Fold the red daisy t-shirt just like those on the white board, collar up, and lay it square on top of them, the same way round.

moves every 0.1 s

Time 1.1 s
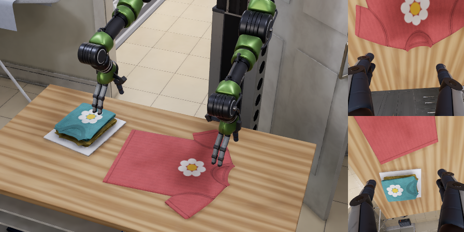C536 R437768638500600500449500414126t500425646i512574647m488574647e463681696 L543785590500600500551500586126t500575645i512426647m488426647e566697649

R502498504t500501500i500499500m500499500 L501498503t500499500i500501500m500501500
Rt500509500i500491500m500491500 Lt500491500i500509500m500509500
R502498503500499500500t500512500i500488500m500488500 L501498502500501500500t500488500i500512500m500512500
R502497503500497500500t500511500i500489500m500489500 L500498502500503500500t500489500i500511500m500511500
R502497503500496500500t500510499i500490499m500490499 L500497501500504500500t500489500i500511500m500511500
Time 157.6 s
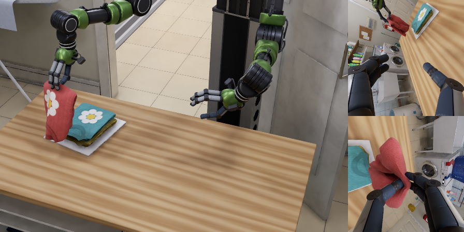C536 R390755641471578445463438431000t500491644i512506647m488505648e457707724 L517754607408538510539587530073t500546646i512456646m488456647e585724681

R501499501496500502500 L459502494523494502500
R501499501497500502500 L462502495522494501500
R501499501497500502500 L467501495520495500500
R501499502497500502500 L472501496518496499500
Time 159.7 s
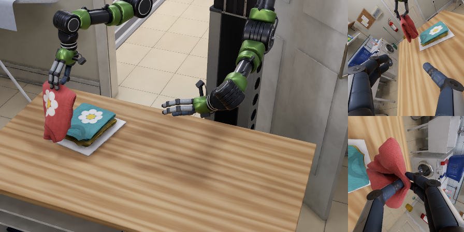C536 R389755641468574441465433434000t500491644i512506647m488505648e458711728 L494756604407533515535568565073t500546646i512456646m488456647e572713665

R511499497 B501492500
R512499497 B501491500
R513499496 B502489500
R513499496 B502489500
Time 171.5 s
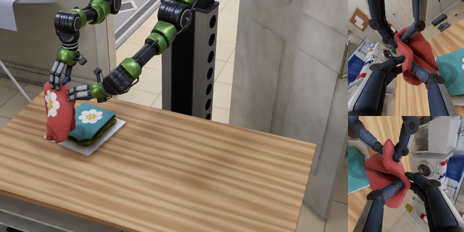C536 R390755641468574441465433434000t500491644i512506647m488505648e426716745 L404763635407534515535567566002t500510646i512490648m488492648e497702682

R498499504 L499497503498501499500
R497499505498502498500 L498496503497502498500
R495500507497503497500 L497495505496503497500
R494500509496503497500 L496494505496503496500
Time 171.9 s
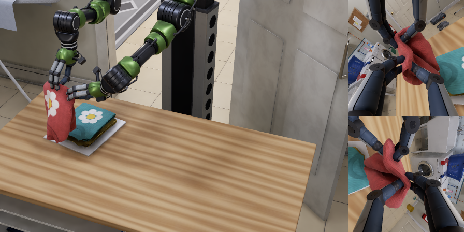C536 R389756642469574440463433436000t500491644i512506647m488505648e426717746 L403762635408536516537568563002t500510646i512490648m488492648e496702683

R492500510495504496500 L494492506495503496500
R492500511494504496500 L493492507494504495500
R492501512494505495500 L493491508493504495500
R491501512494505495500 L492491508493505495500i500529484
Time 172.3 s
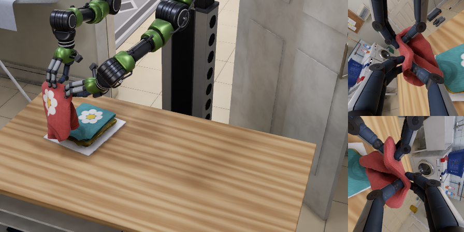C536 R386756645470572437456431442000t500491644i512506647m488505648e425719750 L401760637411542517543570557002t500510646i512491648m488492648e495703684

R491501512495505495500 L492491508493505495500
R491500511494505495500 L491490508493505495500
R491501512494505495500 L490490508493504495500
R492501512494505495500 L490490508493504495500
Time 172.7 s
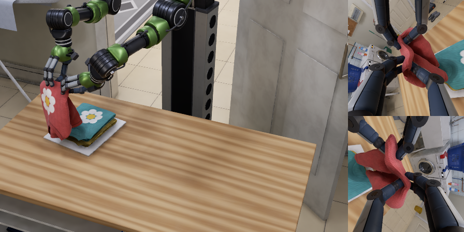C536 R383756649470570435449431449000t500491644i512506647m488505648e424721755 L398758639414548518550571549002t500510646i512491648m488492647e492702686

R491501512494505495500 L490490509493505495500
R492501512495505495500 L490490509493505495500
R491501512495505495500 L489490509493505495500
R491501511495505495500 L488491509493505495500
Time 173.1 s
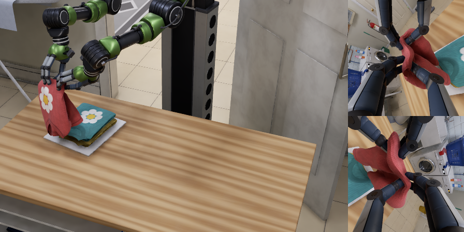C536 R380757652471567432442431457000t500491644i512506647m488505648e424723759 L394755642418555518557571541002t500510646i512491648m488492647e489701687

R491502512494505495500 L488491510493505495500
R491501511494505495500 L489491510494504495500
R493501511495505495500 L489491510494504496500
R493501510495504496500 L490491509494504496500
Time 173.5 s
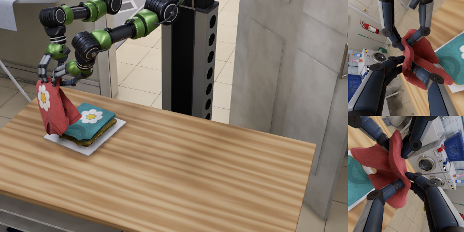C536 R377757655471565430436432464000t500491644i512506647m488505648e424724763 L390753645423561518563570533002t500510646i512491648m488492647e484699689

R495501508496504496500 L492493508495503497500
R495500507497503497500 L494494506496503497500
R497500505498502498500 L496496505
L498496503
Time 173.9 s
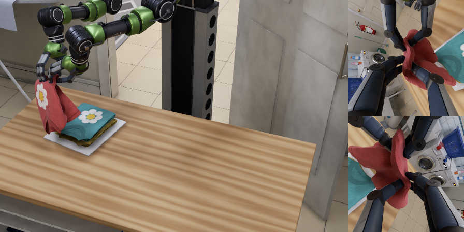C536 R375758658471563428432434469000t500491644i512506647m488505648e424725765 L387751647426564518567570527002t500510646i512491648m488492647e481697690

R500500502 L500497502499501499500
R501499501499501500500
R501499501 L502498501
hold
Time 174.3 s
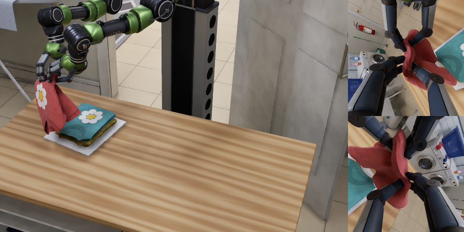C536 R375758658470563428431434471000t500491644i512506647m488505648e424725766 L386751647426565518568569526002t500510646i512491648m488492647e481696690

R501499501500500500500
hold
hold
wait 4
L502498501
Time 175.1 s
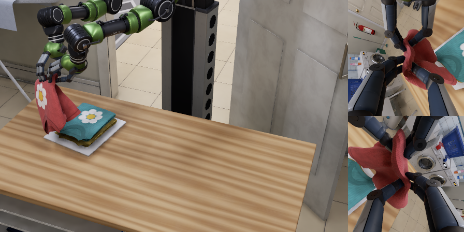C536 R375758658471563428431434470000t500491644i512506647m488505648e424725766 L386751647426565518568569526002t500510646i512491648m488492647e481696690

Re498504497 Le500504499
R501499501e497509496 Le500510499
Re497515495 L502498501e500516499
Re496518494 Le499518498
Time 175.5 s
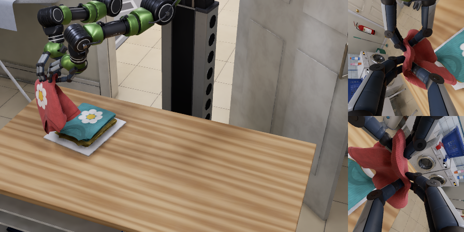C536 R375758658471563428431434470000t500491644i512506647m488505648e424728766 L386751647426565518568569526002t500510646i512491648m488492647e481700690

Re496520493 Le499520498
Re495521493 Le499521498
Re495521492 Le498521497
Re495520492 Le498519497
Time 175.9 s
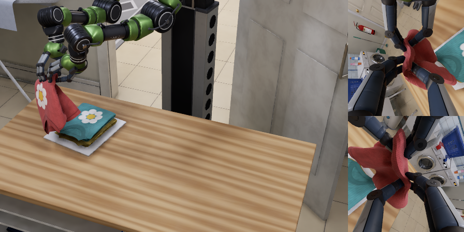C536 R375758658471563428431434470000t500491644i512506647m488505648e423735764 L386751647426565518568569526002t500510646i512491648m488492647e481707690

Re495517493 Le498516497
Re496514494 L502499500e498513497
R501500501 Le499508497
hold
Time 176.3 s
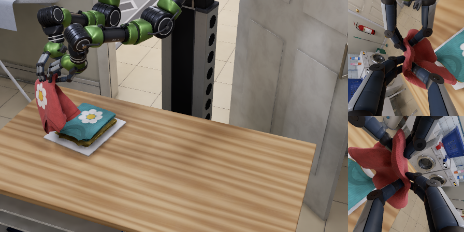C536 R375758658471563428431434470000t500491644i512506647m488505648e422740763 L386751647426565518568569526002t500510646i512491648m488492647e480713689

hold
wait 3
R500500500 L501499500
R499500500 L500499500499500501500
R496500499499500501500 L497499499
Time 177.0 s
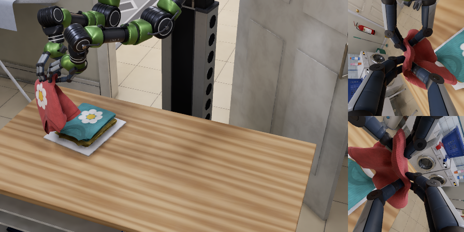C536 R374758658471563428431434470000t500491644i512506647m488505648e421741762 L386751647426565518567569526002t500510646i512491648m488492647e480713689

R494500499 L495499499498500502500
R492501498498501502500 L493499498497501502500
R490501497498501502500 L491500498497501503500
R488503497498501503500 L489502497496501504500
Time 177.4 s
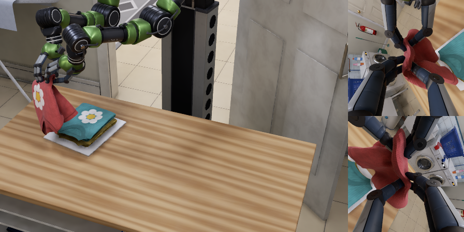C536 R372758657469561427432432472000t500491644i512506647m488505648e421741762 L383751646425564516566571523002t500510646i512491648m488492647e479712689

R487504496497501503500 L488503496495501504500
R488505496497501503500 L489504496495502504500
R490506497497501503500 L491505496495502504500
R493507498497501503500 L493507497495502505500
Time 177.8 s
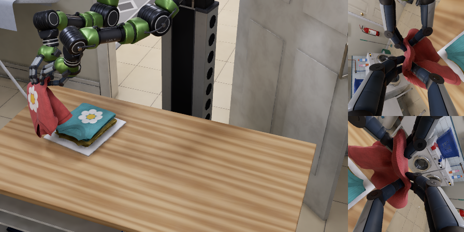C536 R367760655467558425434429475000t500491644i512506647m488506648e420740762 L379753644423562514563575518001t500510646i512491648m488492647e478710689

R495509498497502503500 L496508498495501505500
R497512498497501503500 L498511498495501504500
R498514499497501503500 L499514498495501504500
R499517499497501503500 L499516499495501504500
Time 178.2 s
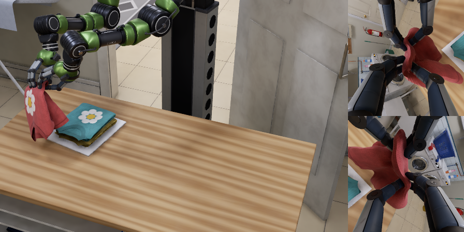C536 R366763654464554424436426478000t500491644i512506647m488506648e421741763 L377757643420559512560579513001t500510646i512491648m488492647e478712690

R499517500497501503500 L500516499495500504500
R500515500498501503500 L501514499496500504500
R501512500500501504500 L502512499498501504500
R503510500502502504500 L503510499500502505500
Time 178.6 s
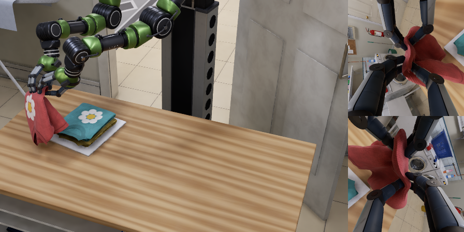C536 R365769654462551423438424480000t500491644i512506647m488506648e422742765 L376762643417555510556582509001t500510646i512491648m488492647e480714691

R505508499503502504500 L504508498502502505500
R507507499504503505500 L506508498503502505500
R508507499504503505500 L508508497504502505500
R509506500504503505500 L509508497504503506500
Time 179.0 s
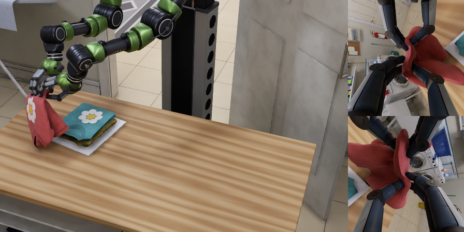C536 R366772654457552426442422479000t500491644i512506647m488506648e424742765 L377765642415550514552585510001t500510646i512491648m488492647e481714690

R511506500504503505500 L511508496504503506500
R513506499504503505500 L512508496503503505500
R515505499505503505500 L514508496503502505500
R516505499505503504500t500530481 L515508496503502505500
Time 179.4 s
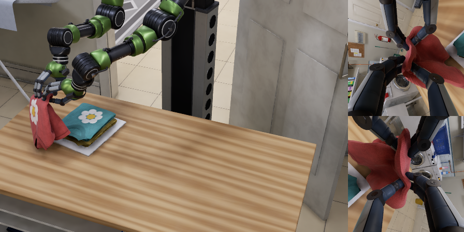C536 R370774653451553430445419477000t500491644i512506647m488506648e426743765 L380768641412544518547588512001t500510646i512491648m488492647e483715688

R517504499505503504500 L516509496504502505500
R518503499504503505500 L517508496504503505500
R519502499504502505500 L518508496504503505500
R519501499504502504500 L517506496503503505500
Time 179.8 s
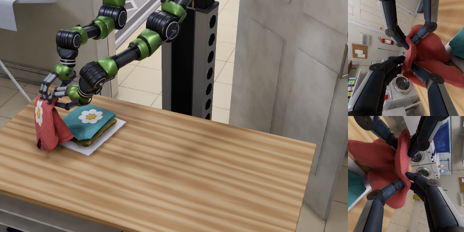C536 R376775653446553435449418475000t500491644i512506647m488506648e429743765 L385771639411538523542590514001t500510646i512491648m488492648e486716686

R517501500503502504500 L516505497503502504500
R515500500502502503500 L513504498502501504500
R512500501502501503500 L511503499502501503500
R509499501 L508501499
